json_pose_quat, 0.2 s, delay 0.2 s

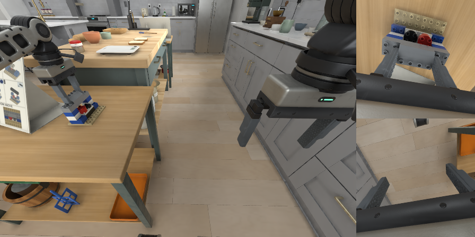R 291 -179 161, 0 0 -100, 0 100 0, 110. L 549 424 100, 0 0 -100, -100 -3 0, 62. Base. Camera 125 2 354, 76 2 -65, 3 -100 0
{"right": {"position": [0.291, -0.179, 0.161], "rotation": [0.000, 0.000, -1.000, 0.000], "gripper": 0.110}, "left": {"position": [0.549, 0.424, 0.100], "rotation": [0.000, 0.717, -0.697, 0.001], "gripper": 0.062}, "base": [0.000, 0.000, 0.000]}

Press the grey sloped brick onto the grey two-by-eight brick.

{"left": {"position": [0.549, 0.424, 0.101], "rotation": [0.001, 0.716, -0.698, 0.000], "gripper": 0.076}}
